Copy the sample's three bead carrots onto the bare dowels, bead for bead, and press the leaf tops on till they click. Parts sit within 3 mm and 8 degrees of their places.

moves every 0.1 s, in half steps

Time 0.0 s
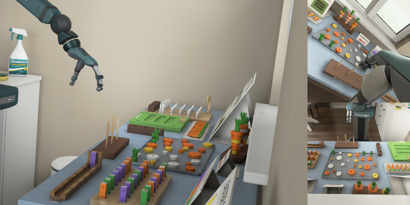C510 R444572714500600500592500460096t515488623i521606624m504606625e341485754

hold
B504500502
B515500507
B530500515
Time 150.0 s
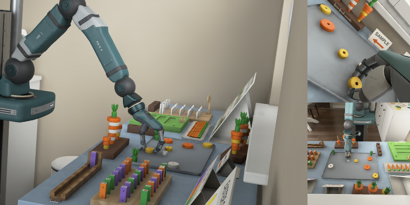C510 R508621698500600500593500463025t515527624i524566625m506568625e425503727

hold
R500488500
R500466500
R500438500
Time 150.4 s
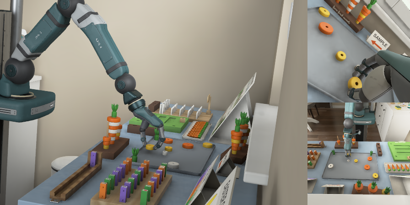C510 R508618697500600500593500463025t515526624i524566625m506568625e424501727

R500414500
R494402496
R484400493500502500500
R466408483501506502500
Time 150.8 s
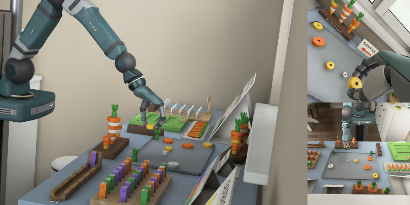C510 R507599697500600500593499462025t515526624i524566625m506568625e413494731

R443426470501510502500
R425444462500514500500
R413460459500516500500
R407468455501518502500
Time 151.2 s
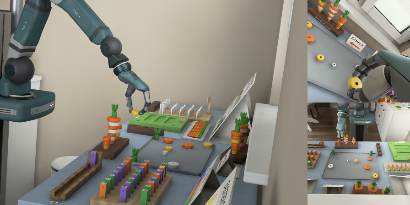C510 R490585689501600500588499453025t515526624i524566625m506568625e398487735

R406474451501520502500
R408490452501520502500
R414514456500518500500
R435534465498514501500
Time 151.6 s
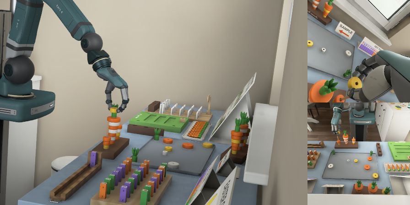C510 R473585681501600500581499441025t515526624i524566625m506568625e387485738

R463542478
R487534490501502502500
hold
R497504497
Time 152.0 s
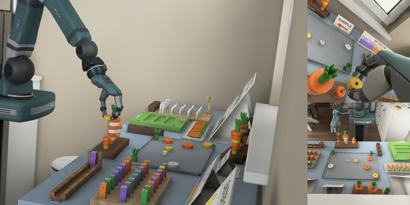C510 R470590679500600500580500439025t515526624i524566625m506568625e388485737

hold
R499500498500500500500
hold
Rt502512497i499494499
R502502499
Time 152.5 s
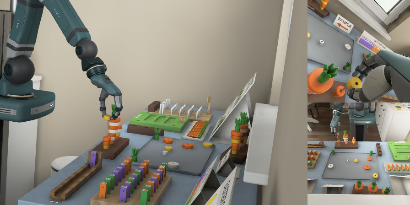C510 R470590679500600500580500439025t515526624i524566625m506568625e388485737

R504504499
R502506499
R500506500
R500508500
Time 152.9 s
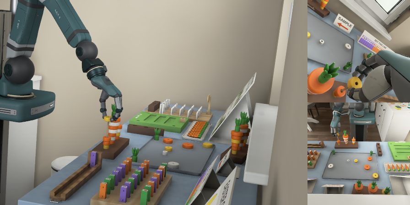C510 R470592679500600500580500439025t516526624i524566625m506568625e389485736

R500508500
R500508500
R500508500
hold
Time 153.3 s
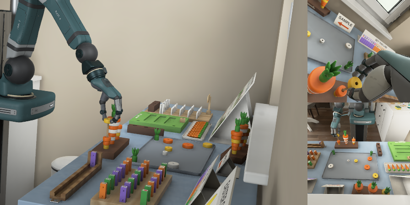C510 R470593679500600500580500439025t516526624i524566625m506568625e390485735

hold
hold
R500524500
R500548500
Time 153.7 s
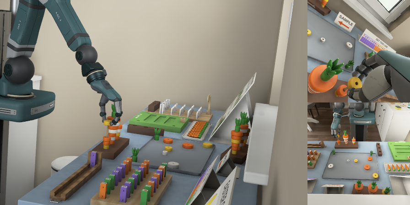C510 R470596679500600500580500439025t516526624i524566625m506568625e391486734

R500558500
R500550500
R500530500
hold
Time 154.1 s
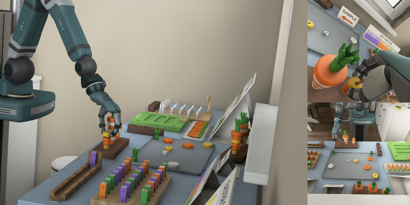C510 R470605679500600500580500439025t516526624i524566625m506568625e397488730

hold
hold
R500502500t501509498i499495499m500496499
Rt500503500i500498500m500499500
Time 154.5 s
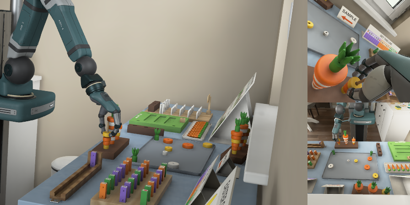C510 R470605679500600500580500439025t516526624i524566626m506568625e397488730

R500502500t500499500i500501500m500501500
R500498500t500497500i500503500m500503500
R500474500t500495500i500505500m500505500
R500446500t500493500i500509500m500507500
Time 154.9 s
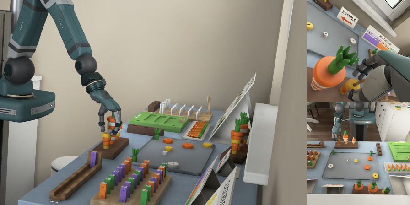C510 R470602679500600500580500439033t516522624i524570626m506572625e396487731

R500414500t500495500i500507500m500505500
R503398501m500502500
R514396509500496500500
R531412520500492500500i499500500
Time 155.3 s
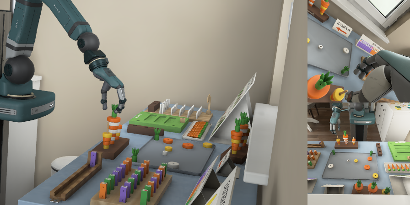C510 R471584680500600500580500440042t515518624i524576626m506575625e386484738

R561452536501484502500
R587492552501478502500
R601516562500476500500
R602522563501478497500
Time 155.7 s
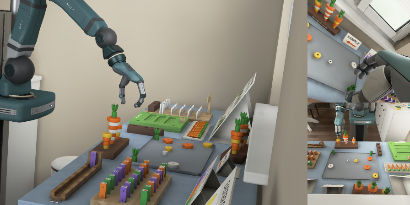C510 R487579688499600500588500452042t515518624i523575626m506575625e391485737

R600524564501480497500
R601524566502480499500
R603524565500480500500
R603524565499482498500
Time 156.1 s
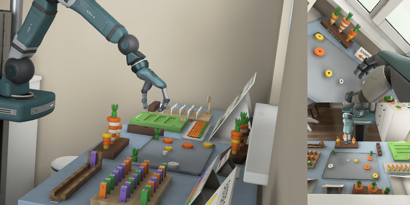C510 R507583701499600500594501465042t515518624i523575626m506575625e406490735

R601526566501482497500
R601526566501484497500
R600524564501484497500
R600524564499486498500
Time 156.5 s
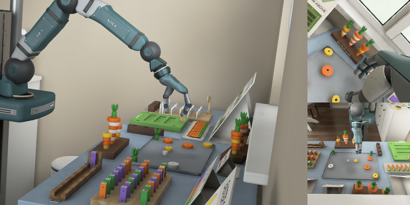C510 R530589715499600500598501478042t515518624i523575626m506575625e422498735

R598524565499486498500
R600526564501488497500
R599528562501488497500
R597532561499488498500
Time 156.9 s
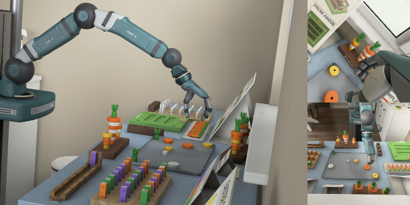C510 R551594727499600500599501487042t515518624i523575626m506575625e437511738

R588548556499490498500
R575562548501492497500
R548564529
R520554514
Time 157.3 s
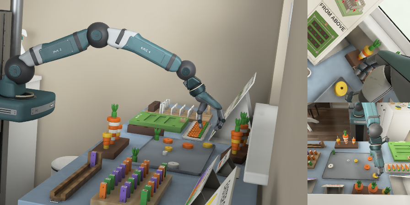C510 R564605735499600500600501492042t515518624i523575626m506575625e450527740

R506532504
hold
hold
hold
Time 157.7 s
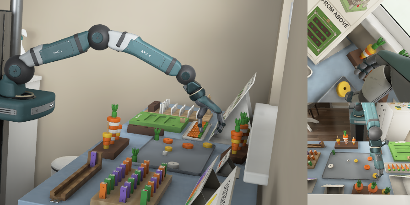C510 R564608735500600500600500492042t515518624i523575626m506575625e451530740

R499514498
R499530498
R499540498
R500538500
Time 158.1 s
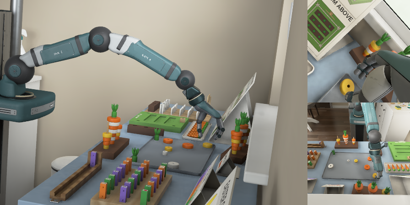C510 R564614735500600500600500492042t515518624i523575626m506575625e452531740

R500532500
R500526500
R500516500
R500508500
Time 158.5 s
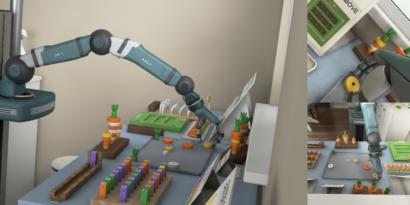C510 R564619735500600500600500492042t515518624i523575626m506575625e453534740

R494504500
R487502501
R483498500
R483498500
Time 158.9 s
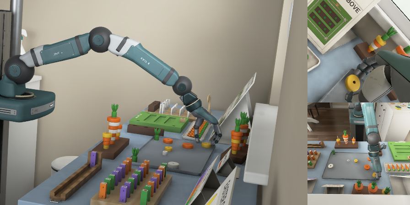C510 R561619735500600500600500492042t515518624i523575626m506575625e452532740

R486504501
R490508502
R494510500
R497508499
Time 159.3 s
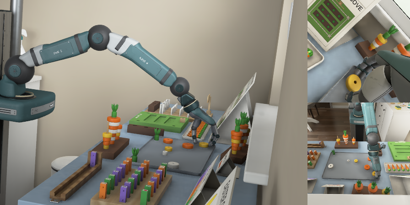C510 R560620735500600500600500492042t515518624i523575626m506575625e451530740

R500506500
hold
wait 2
Rt500505500i500494500m500495500
R501500502
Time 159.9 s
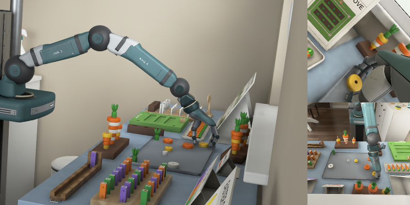C510 R560621736500600500600500492040t516519624i523574626m506574625e451530740

Ri500494500m500495500
Rt500504500i500496500m500496500
Rt500503499i500497499m500499499
Rt500508499i500496499m500497499
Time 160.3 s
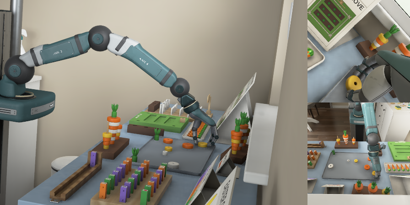C510 R560621736500600500600500492033t515522624i524569626m506570625e451530741

Rt501513497i499494498m500495498
hold
Rt501513497i499492498m500494498
hold
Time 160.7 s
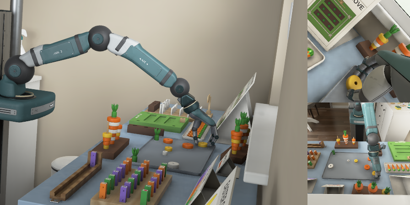C510 R560621736500600500600500492030t515524624i524569625m506570625e451530741

hold
R490476497
R478454493
R447444484500502500500
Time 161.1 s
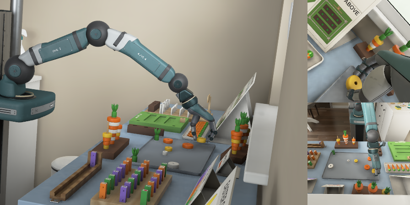C510 R557615735500600500600500491030t515524624i524569625m506569625e449526740

R418450476500504500500
R399458473500506500500
R394464470501506502500
R393470468501508502500
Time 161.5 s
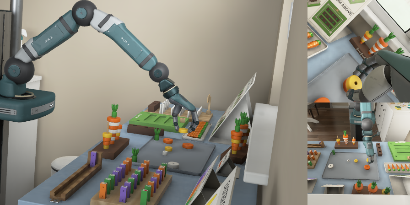C510 R536607729501600500599499487030t515524624i524569625m506569625e435508739

R391470469501508502500
R391470467501508502500
R393470467499508503500
R393470467501510502500
